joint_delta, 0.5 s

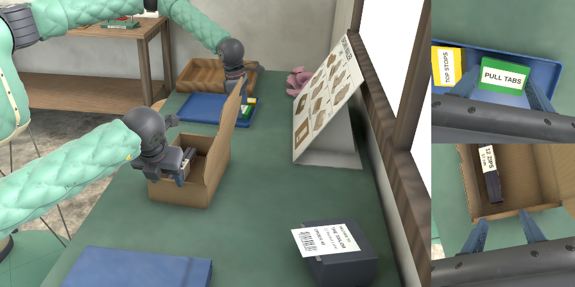R joints 72 50 -71 112 94 -75 -32, 733 -128 79, 1 45 -89, 100 -1 0, 54. L joints 98 61 -109 104 82 -69 42, 808 405 22, 21 -1 -98, -4 -100 0, 74. Torso joints 540. Base. Camera 1055 -878 650, -22 83 -51, 97 25 -1

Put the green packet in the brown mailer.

R497498494499492500503501 L556488526527540433527497 B500500500
